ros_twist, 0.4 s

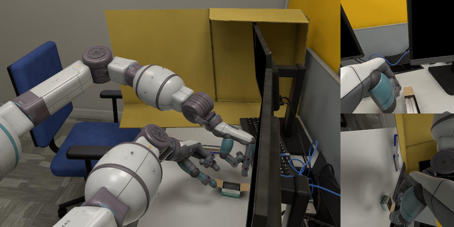R 836 332 78, 79 -3 -61, 4 100 0, 36, tips 21 19 153, 21 97 155, 9 54 92. L 931 385 66, 24 -40 -89, -97 -18 -19, 0, tips 29 -54 100, 26 -59 153, 8 -54 93. Camera 866 -420 671, -19 87 -46, 98 22 1

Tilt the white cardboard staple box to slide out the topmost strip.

right_twist: {linear: {x: 0.009, y: 0.009, z: -0.014}, angular: {x: -0.01, y: -0.07, z: 0.00}}
right_gripper: {position: 0.036}
right_thumb: {thumb_x: 0.000, thumb_y: 0.000, thumb_z: 0.000}
right_index: {index_x: 0.000, index_y: 0.000, index_z: 0.000}
right_middle: {middle_x: 0.000, middle_y: 0.000, middle_z: 0.000}
left_twist: {linear: {x: -0.001, y: 0.003, z: 0.000}, angular: {x: 0.00, y: 0.00, z: 0.00}}
left_gripper: {position: 0.000}
left_thumb: {thumb_x: 0.000, thumb_y: 0.000, thumb_z: 0.000}
left_index: {index_x: 0.000, index_y: 0.000, index_z: 0.000}
left_middle: {middle_x: 0.000, middle_y: 0.000, middle_z: 0.000}
